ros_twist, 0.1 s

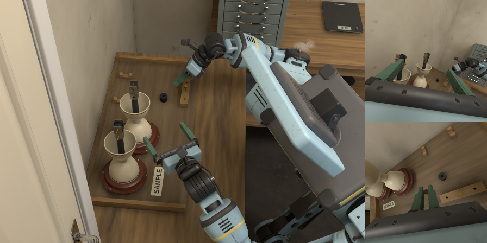R 281 -622 146, 64 -14 -75, -55 -77 -33, 11. L 468 -272 323, 9 -100 3, -100 -9 -1, 110. Base. Camera 822 651 1523, -27 -60 -76, -92 40 1

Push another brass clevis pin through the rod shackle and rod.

right_twist: {linear: {x: 0.163, y: 0.027, z: 0.157}, angular: {x: 1.59, y: 0.13, z: -0.74}}
right_gripper: {position: 0.000}
left_twist: {linear: {x: 0.000, y: 0.000, z: 0.000}, angular: {x: 0.00, y: 0.00, z: 0.00}}
left_gripper: {position: 0.110}
cmd_vel: {linear: {x: 0.000, y: 0.000}, angular: {z: 0.00}}
